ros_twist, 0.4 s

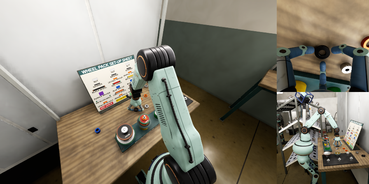R 440 -110 861, 1 0 -100, -19 -98 0, 49, tips 0 -33 134, 28 16 133, -28 16 133. Base. Head -36 44. Camera 38 161 1536, 58 -43 -69, -59 -80 0

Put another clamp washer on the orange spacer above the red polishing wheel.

twist: {linear: {x: 0.001, y: 0.000, z: -0.024}, angular: {x: 0.00, y: 0.00, z: 0.00}}
gripper: {position: 0.038}
thumb: {thumb_x: 0.000, thumb_y: 0.009, thumb_z: 0.000}
index: {index_x: -0.010, index_y: -0.007, index_z: 0.001}
middle: {middle_x: 0.009, middle_y: -0.006, middle_z: 0.001}
cmd_vel: {linear: {x: 0.000, y: 0.000}, angular: {z: 0.000}}
head: {pan: 0.00, tilt: 0.00}
